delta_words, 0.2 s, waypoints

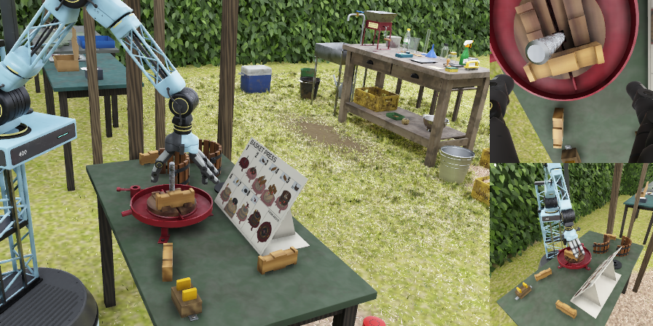R -184 709 1536, -4 100 6, 99 4 12, 149, tips 0 -87 176, 30 124 157, 0 85 178, -30 122 159. Base. Camera 909, 2 38 92, 100 -6 0

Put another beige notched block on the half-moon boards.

R right 17 up 7 near 14 tipnear 3 cw 9 tipright 1 open 1t500500500i500500500m500500500r500504496 B500500500
